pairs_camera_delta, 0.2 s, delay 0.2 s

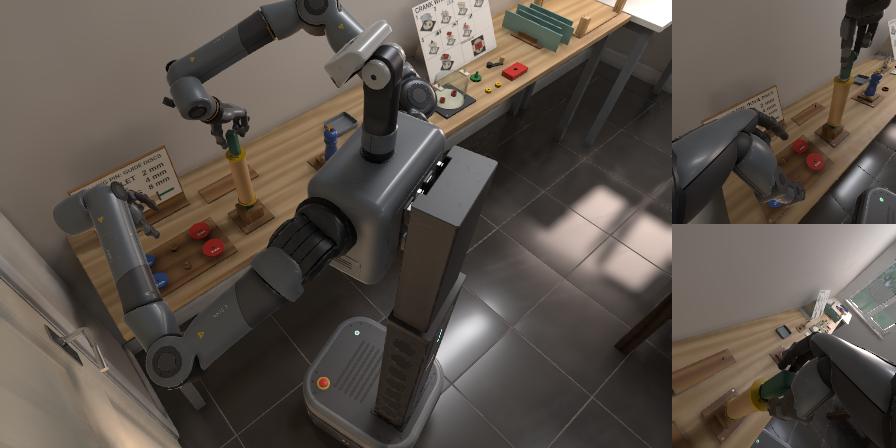R -279 -232 1258, 2 63 78, 51 -67 53, 44, tips 17 16 123, 26 77 125, 6 77 124, -13 40 66. L -443 -8 1132, 43 48 76, 36 68 -63, 46, tips 17 -3 123, 27 -89 125, 6 -44 75, -13 -40 66. Base. Camera 1974, -2 -62 -78

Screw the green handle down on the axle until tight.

R: position x=-3 y=-1 z=+1 rotation rx=-0.4 ry=-30.6 rz=-37.6 grip=+1 thumb thumb_x=+0 thumb_y=+0 thumb_z=+0 index index_x=+0 index_y=+0 index_z=+0 middle middle_x=+0 middle_y=+0 middle_z=+0 ring ring_x=+0 ring_y=+0 ring_z=+0 | L: position x=+0 y=-1 z=+0 rotation rx=+0.0 ry=+0.0 rz=+0.0 grip=+1 thumb thumb_x=+0 thumb_y=+0 thumb_z=+0 index index_x=+0 index_y=+0 index_z=+0 middle middle_x=+0 middle_y=+0 middle_z=+0 ring ring_x=+0 ring_y=+0 ring_z=+0 | base forward=+0 left=+0 turn_left=+0.0
